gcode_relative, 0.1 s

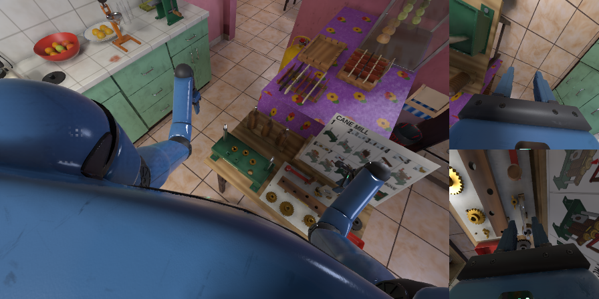R 494 -391 907, 0 0 -100, 97 -25 0, 32. L 553 420 1012, 0 0 -100, 0 100 0, 42. Base. Camera 88 26 1697, 41 19 -89, 41 -91 0

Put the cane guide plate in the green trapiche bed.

T1 G91 G1 X-0.4 Y0.7 Z-7.1
